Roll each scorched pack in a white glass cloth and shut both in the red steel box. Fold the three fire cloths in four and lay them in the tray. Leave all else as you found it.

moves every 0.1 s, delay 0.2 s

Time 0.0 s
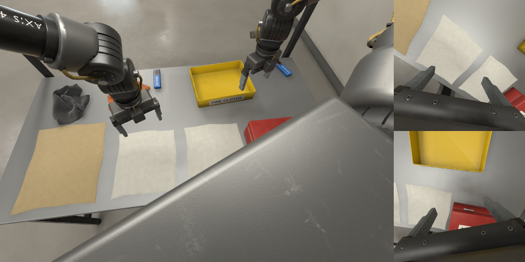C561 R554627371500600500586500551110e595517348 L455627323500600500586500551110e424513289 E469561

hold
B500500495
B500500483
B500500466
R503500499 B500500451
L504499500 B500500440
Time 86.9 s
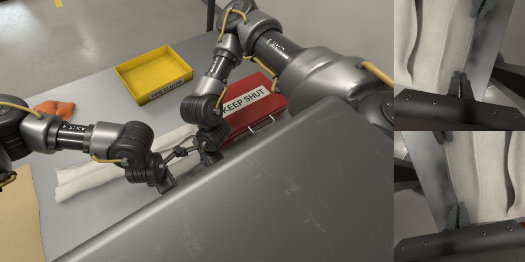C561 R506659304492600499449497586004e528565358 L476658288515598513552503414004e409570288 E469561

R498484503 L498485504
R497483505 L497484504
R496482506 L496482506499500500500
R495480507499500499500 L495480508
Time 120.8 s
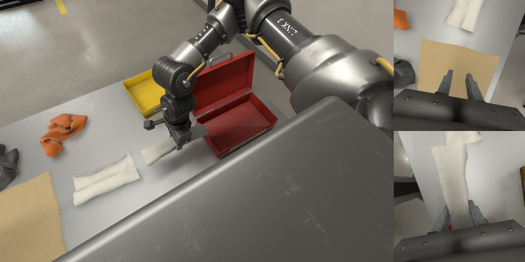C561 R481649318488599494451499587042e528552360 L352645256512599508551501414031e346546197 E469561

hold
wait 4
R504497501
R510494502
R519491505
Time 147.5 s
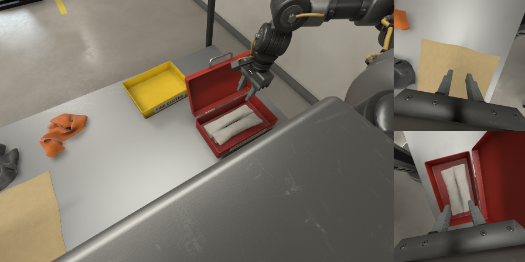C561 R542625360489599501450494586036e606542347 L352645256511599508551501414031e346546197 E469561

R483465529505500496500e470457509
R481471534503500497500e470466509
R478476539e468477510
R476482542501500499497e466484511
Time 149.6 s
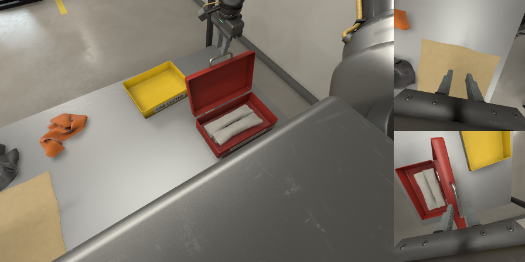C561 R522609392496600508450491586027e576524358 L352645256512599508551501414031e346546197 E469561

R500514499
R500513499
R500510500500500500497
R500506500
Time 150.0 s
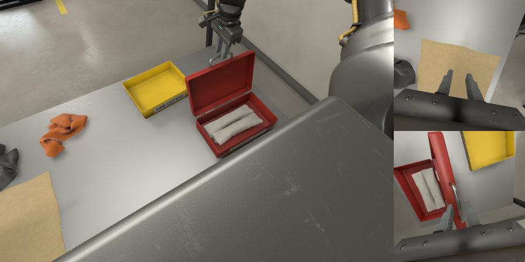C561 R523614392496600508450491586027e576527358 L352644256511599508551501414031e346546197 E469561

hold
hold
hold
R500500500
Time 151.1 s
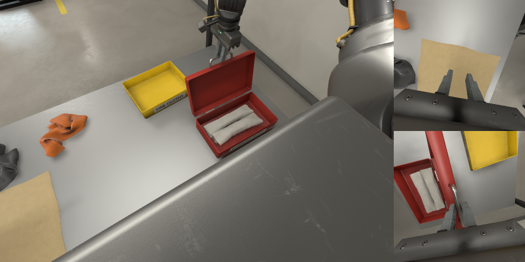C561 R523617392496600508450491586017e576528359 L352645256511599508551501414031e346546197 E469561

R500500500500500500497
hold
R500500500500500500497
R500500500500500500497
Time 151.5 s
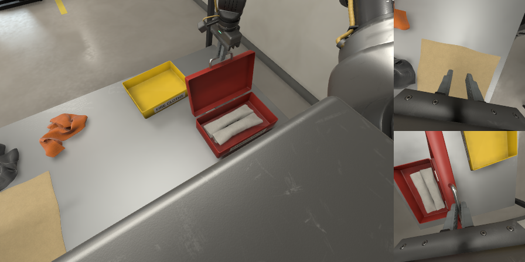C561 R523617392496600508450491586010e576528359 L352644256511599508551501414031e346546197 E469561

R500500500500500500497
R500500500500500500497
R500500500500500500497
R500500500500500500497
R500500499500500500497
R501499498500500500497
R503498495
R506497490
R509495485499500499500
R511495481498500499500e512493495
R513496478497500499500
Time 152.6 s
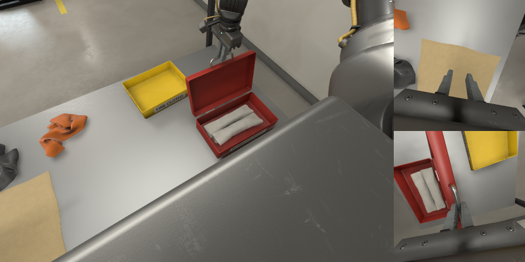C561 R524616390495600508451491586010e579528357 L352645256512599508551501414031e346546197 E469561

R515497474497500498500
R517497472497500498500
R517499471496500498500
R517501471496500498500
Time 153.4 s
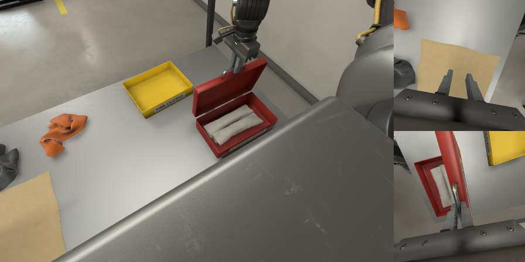C561 R535614370500600501450499586010e591528353 L352645256512599508551501414031e346546197 E469561

R516509473496501498500e511503495
R516510473496501497500
R515512475496501498500
R514513475496501498500
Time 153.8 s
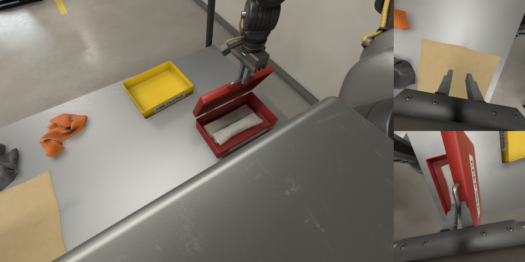C561 R542617359502600496450504586010e596529351 L352645256512599508551501414031e346546197 E469561

R514515476497501499500
R513516477498501499500
R513518478498501499500
R512519479498501499500
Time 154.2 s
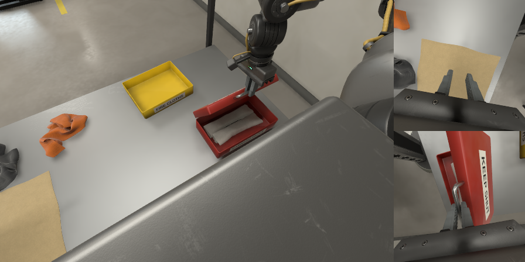C561 R547623350505600493450509586010e600533349 L352645256511599508551501414031e346546197 E469561

R512520480
R511521481498502500500
R511523482
R510524483
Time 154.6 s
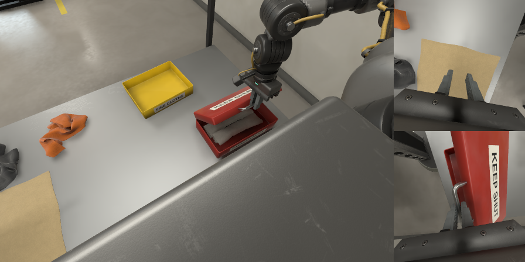C561 R552631342506599491450511586010e603539349 L352645256512599508551501414031e346546197 E469561

R509525484500501501500e503511498
R508526486501501501500e505513498
R507525488501501501500e505518498
R507525489501501501500e507522496 Le499500500
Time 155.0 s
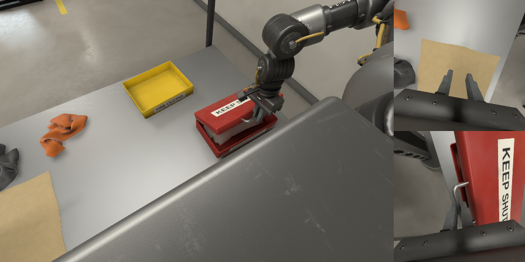C561 R556640335506599490450511586010e605544348 L352645256511599508551501414031e346546197 E469561

R506525491501501501500e506521495
R505525492502501501500e507522495
R504522494502501501500
R503520495502501502500
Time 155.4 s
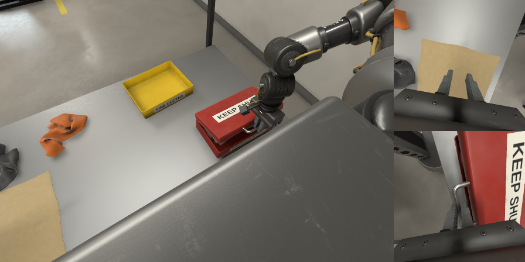C561 R558650330505600493450509586010e607552346 L352645256511599508551501414031e346546197 E469561

R502518497502502502500
R502516497502502502500
R501514498502501502500
R501512499502501502500
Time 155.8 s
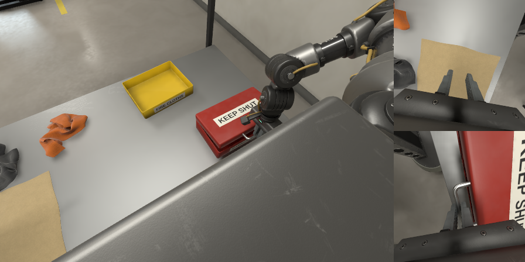C561 R560658329503600496450505586010e608557345 L352645256511599508551501414031e346546197 E469561

R500510499502501501500e503508497
R500508500e503510496
R500507500e502507498
R500506500
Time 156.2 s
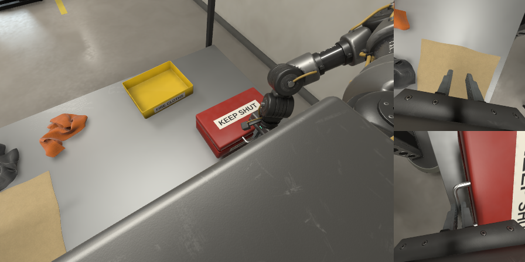C561 R560663328501600499449501586010e609561343 L352645256511599508551501414031e346546197 E469561

R500505500500501501500
R500504500
hold
hold
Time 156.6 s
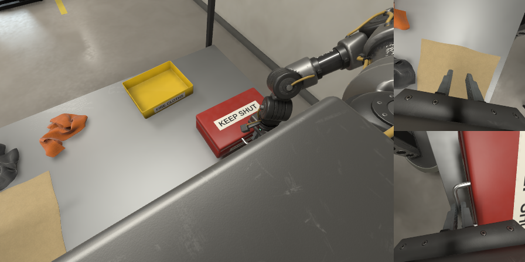C561 R560666328500600500449500586010e610562343 L352645256511599508551501414031e346546197 E469561

R500500501
R500500501501501500500
hold
hold
R500499501500501500500
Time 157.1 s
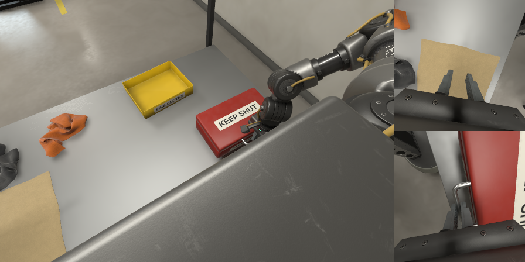C561 R560666328500600500449500586010e610562343 L352644256511599508551501414031e346546197 E469561

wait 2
R500500501
R500501501
R500502500
R500502500
hold
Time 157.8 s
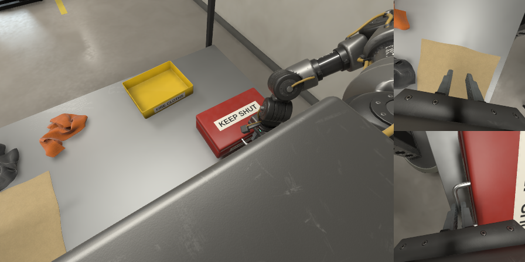C561 R560667328500600500449500586010e610563343 L352645256511599508551501414031e346546198 E469561

hold
R500503500500501500510
hold
hold
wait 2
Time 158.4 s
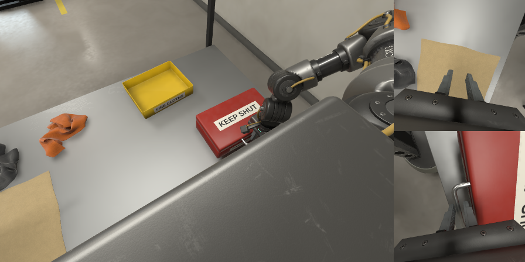C561 R560667328500600500450500587020e610563343 L352645256511599508551501414031e346546197 E469561

hold
hold
R500498500
R500497500
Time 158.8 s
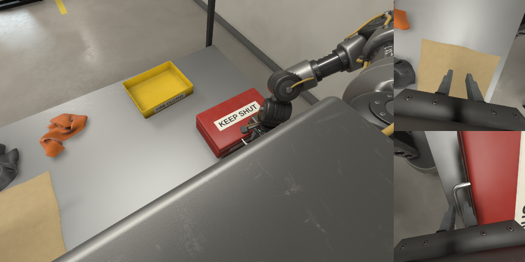C561 R560667328500600500450500587020e610563343 L352644256511599508551501414031e346546197 E469561

R500493500
R500490500
R500486500
R500483500
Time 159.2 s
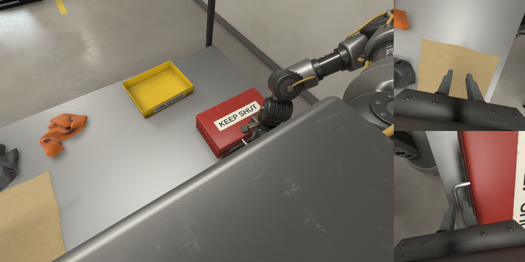C561 R560665327500600500450500587020e610562342 L352645256511599508551501414031e346546197 E469561

R499481500
R498480500
R498483499
R498488499
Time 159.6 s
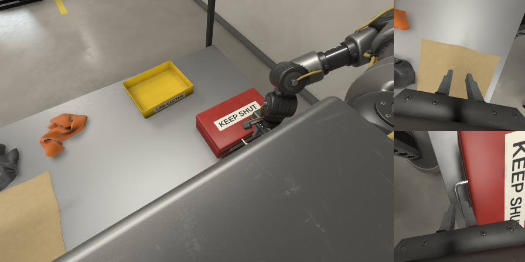C561 R560658328500600500450500587020e612559342 L352645256511599508551501414031e346546197 E469561

hold
hold
R500500500
hold
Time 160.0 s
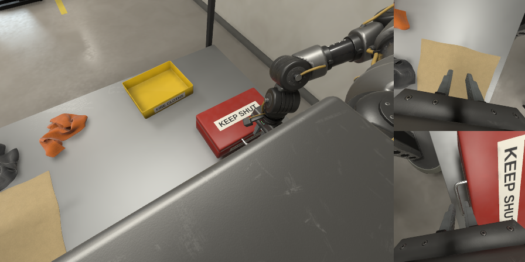C561 R559655327500600500450500587020e612557342 L352645256511599508551501414031e346546197 E469561

hold
R494498500500501500503 L503501505499502500500
R486495500500503500511 L507502513499504501504
R473490501500506500500 L513503526499507502500
R462487501500508500509e452495531 L519505536499509502509
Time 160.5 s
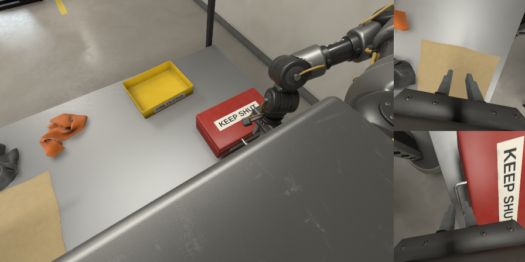C561 R557654327500600500452500588031e609558345 L353645258511599507549500413031e346546201 E469561

R455488500500510500500e441494534 L523505542499510503500
R453491498500510500500 L525506543499511503500
R453495496500512500500 L527506543499512503500
R452498494500513500500 L529505543500513502500
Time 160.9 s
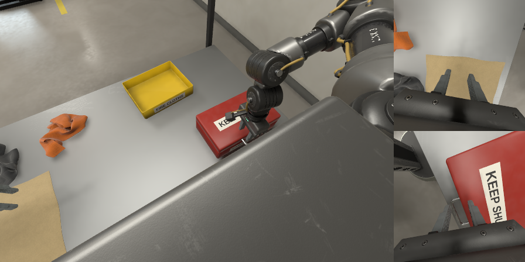C561 R543650327500600501461499592040e594556353 L360647271509600504539501408040e347546213 E469561

R453500494500514500500 L529504543500514502500e516499552
R453500494500514501500 L528505542500514502500
R453500494500514501500 L528504542500514502500
R452501493499514501500e444497501 L530505542500514501500
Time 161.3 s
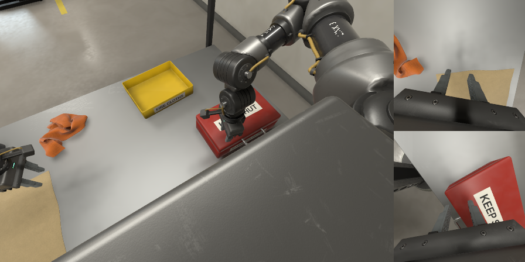C561 R525649325500600501478499598040e569556362 L371648288506600502521501402040e352547234 E469561

R452502492499514500500e445499498 L531505542500514502500
R453502491500514500500e448501496 L530505542500514502500
R453503490500514500500e449502493 L531505541500514502500
R453504490500514501503e448494490 L531504541501514502503
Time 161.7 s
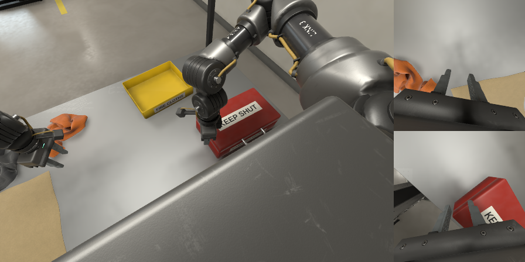C561 R504650323500600500499500600040e541557362 L384651307504600500500500400040e364549258 E469561

R453505490500514501500e451494488 L531504540501514502500
R453506488500514501500e453499485 L532504540500514502500
R454507487500513500500 L532504539500513502500
R457508488500513500500 L531503537500512501503
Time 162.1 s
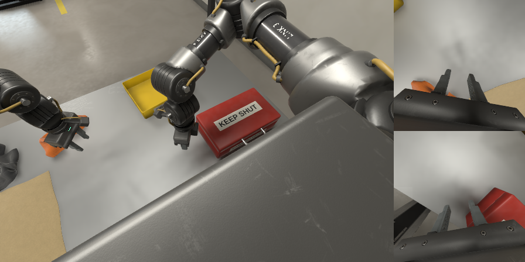C561 R485652319500600500519500598043e521555358 L397653322501600500481500402040e379550274 E469561

R468507491500510500500 L523503527501509501503
R478504493500506501500 L516502518501506501500
R489502496500503501500 L507501508501503501500
L503500503
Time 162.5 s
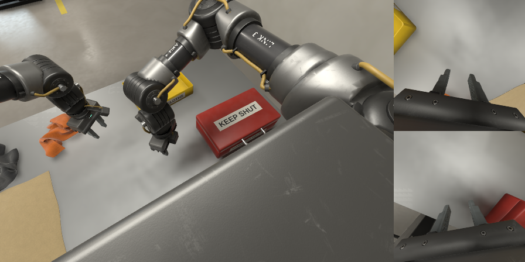C561 R471655315500600500532500595043e509558352 L406654334500600500468500405043e392553283 E469561

R500500500
L500500500500500500500
hold
hold
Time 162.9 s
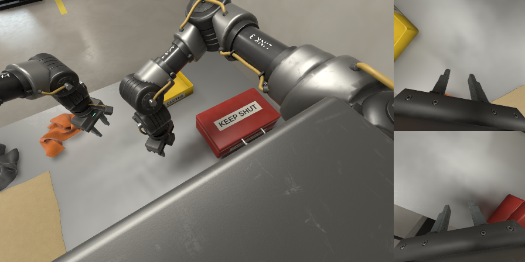C561 R470655314500600500533500594043e509559352 L407654335500600500467500406043e393553284 E469561

L500499500
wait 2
L500500500
hold
B500500505
B500500515
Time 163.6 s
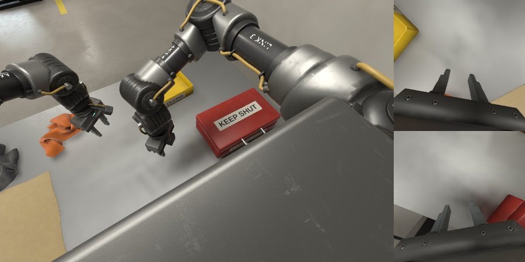C561 R470655314500600500533500594043e509559352 L407654335499600500467500406043e393553284 E469561

B500500526
L498500498 B500500536
B500500545
R499500499 B500500554
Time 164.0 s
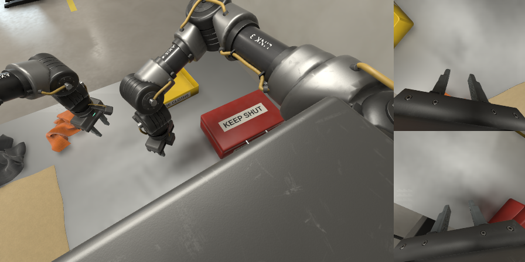C561 R470655314500600500533500594043e509559352 L407654335499600500467500406043e393553283 E469561

R499500499 B500500561
B500500568
L499500499 B500500574
R499499499 B500500576
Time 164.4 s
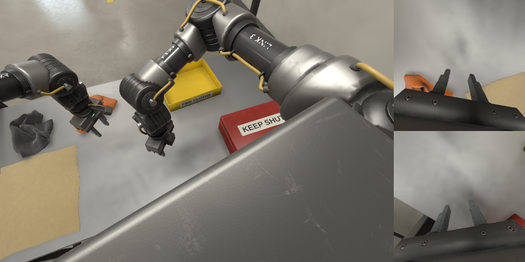C561 R470655314500600500533500594043e509559352 L407654334499600500467500406043e392553283 E469561

B500500579
R500500499500499500500 B500500580
R500500499 B500500579
B500500578
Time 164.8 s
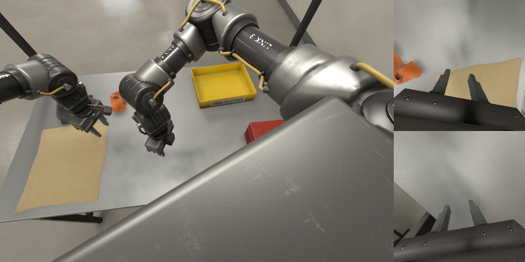C561 R470655314500600500533500594043e509559352 L407654334500600500467500406043e393553283 E469561

B500500575
B500500569
L501499500 B500500564
B500500556
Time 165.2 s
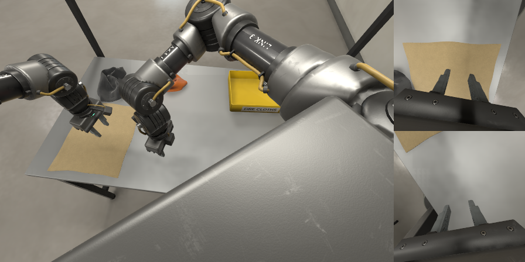C561 R470655314500600500532500595043e509559352 L407654334500600500467500406043e393553283 E469561

B500500548
R502500501 B500500540
L501500501 B500500530
B500500520
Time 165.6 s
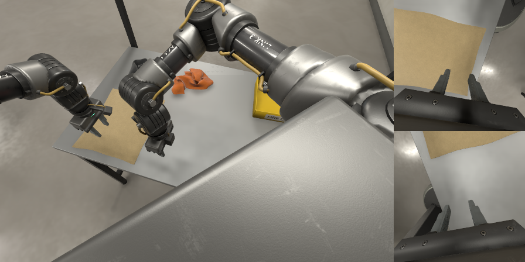C561 R470655314500600500532500595043e509559352 L407654335500600500467500406043e393553283 E469561

R501500500500501500500 L502500501
R502500500 B506500501
B517500499
B531500499
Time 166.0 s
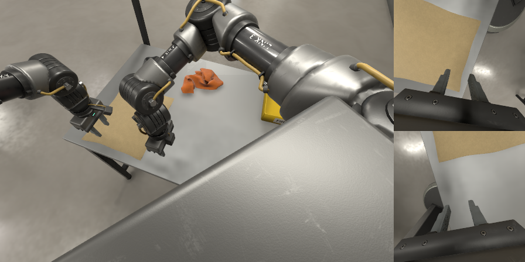C561 R470655315500600500533500594043e509559353 L407654335500600501467500406043e393553284 E469561

L498503504 B543500499
B552500500
B557500500
B557500499
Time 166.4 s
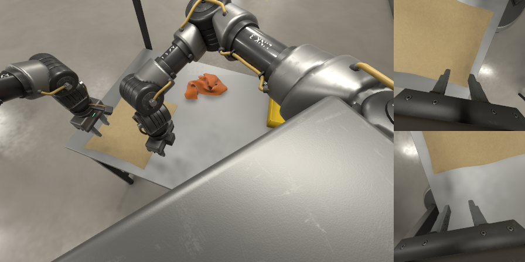C561 R470655315500600500533500594043e509559353 L407654335499600501467500406043e393553284 E469561

R501499499 B553500499
B547500499
B538500500
B525500500
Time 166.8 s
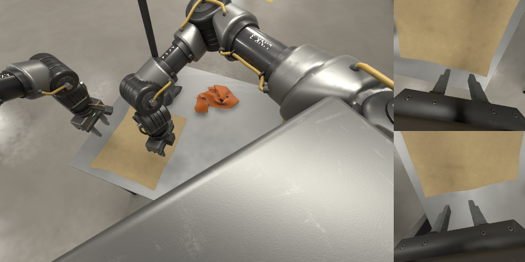C561 R471655314500600500533500594043e510559349 L407655335500600500467500406043e395553281 E469561

B511500500
hold
hold
hold
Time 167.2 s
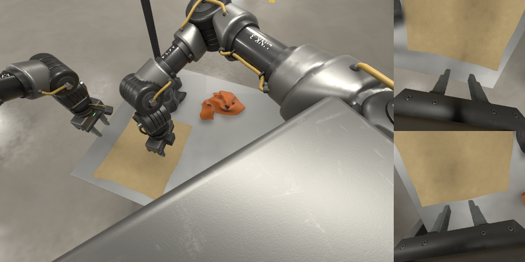C561 R471655314500600500533500594043e510559351 L407655334500600500467500406043e394553283 E469561

hold
hold
hold
hold
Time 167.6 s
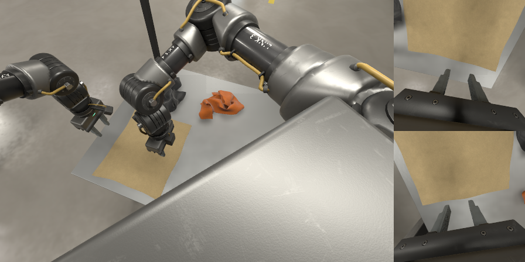C561 R470655314500600500533500594043e509559352 L407654335499600500467500406043e393553284 E469561

hold
E507500
E530500
E562500
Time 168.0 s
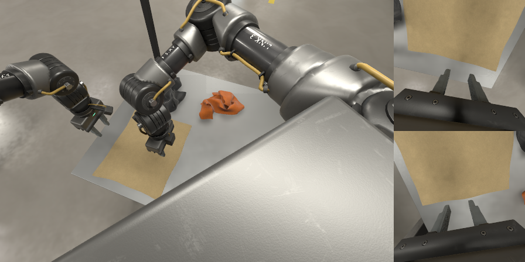C561 R471655315500600500534500594043e509559353 L408654335499600500467500406043e393553285 E469561

E590500
E601500
E592500
E564500
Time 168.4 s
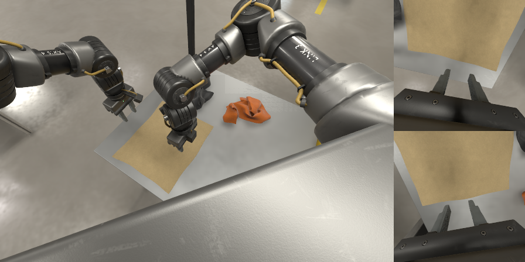C561 R493655319500600500557500582043e540559345 L437654355500600500444500417043e410553309 E484561

hold
hold
hold
hold
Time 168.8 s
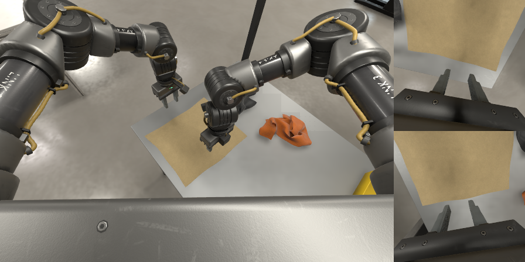C561 R517655317500600500577500564043e570559330 L474654367500600501423500436043e435553331 E500561

hold
hold
R501505499 L502505500
R503511498 L504511499
R506520497 L507520499
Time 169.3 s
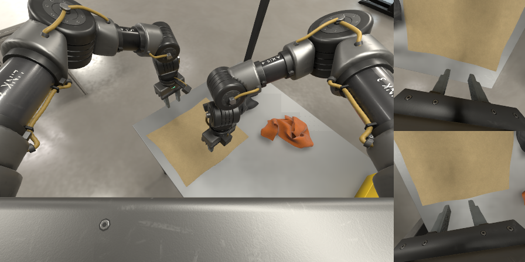C561 R518655317500600500577500564043e570559330 L474655368500600501423500436043e436553331 E500561

R508526497 L509527498
R508530497 L510530498
R508530497 L510531498500501500500
R507528497500501500500 L508528499
